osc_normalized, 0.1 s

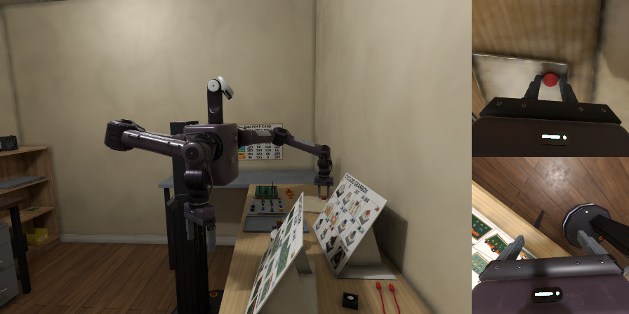R 161 -465 146, 0 0 -100, -84 55 0, 110. L 544 528 23, 0 0 -100, 100 -6 0, 38. Base. Camera 521 -1237 545, -29 95 -15, 96 29 -3

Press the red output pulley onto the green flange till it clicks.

[0.000, 0.000, 0.000, 0.000, 0.000, 0.000, -1.00, 0.002, -0.001, -0.006, 0.000, 0.000, 0.000, 1.00, 0.000, 0.000, 0.000]
